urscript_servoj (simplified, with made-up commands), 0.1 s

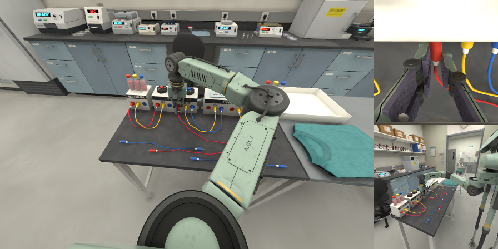R joints 37 103 -87 92 104 -92 56, 757 97 62, 0 0 -100, -1 -100 0, 12. Torso joints 581. Base. Head 5 47. Camera 235 7 510, 68 6 -73, 9 -100 0
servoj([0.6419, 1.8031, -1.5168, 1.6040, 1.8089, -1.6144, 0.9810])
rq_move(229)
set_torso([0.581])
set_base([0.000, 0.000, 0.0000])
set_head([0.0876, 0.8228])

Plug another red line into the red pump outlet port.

servoj([0.6359, 1.8132, -1.5293, 1.5870, 1.8179, -1.6061, 0.9667])
rq_move(254)
set_base([0.000, 0.000, 0.0001])
